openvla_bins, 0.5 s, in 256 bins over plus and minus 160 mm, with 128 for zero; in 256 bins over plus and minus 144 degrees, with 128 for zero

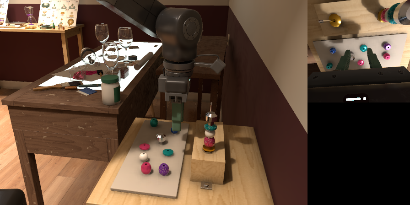R 59 45 697, 1 92 39, -19 38 -90, 41. Camera 1204, 0 -92 -38

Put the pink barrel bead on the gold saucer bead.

79 168 85 128 128 128 96
